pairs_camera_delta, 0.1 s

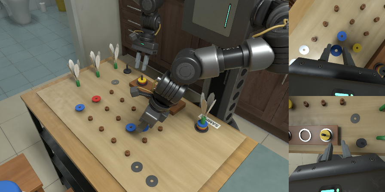R -18 -136 1042, -21 91 35, -83 -36 44, 28. L -6 99 777, -40 59 70, 38 -59 71, 37. Base. Camera 648, 0 -77 -64

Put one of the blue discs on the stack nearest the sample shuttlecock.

R: position x=-28 y=-25 z=+35 rotation rx=+2.5 ry=+11.6 rz=+7.2 grip=-2 | L: position x=+40 y=-45 z=+39 rotation rx=+0.4 ry=+0.3 rz=-0.2 grip=-4
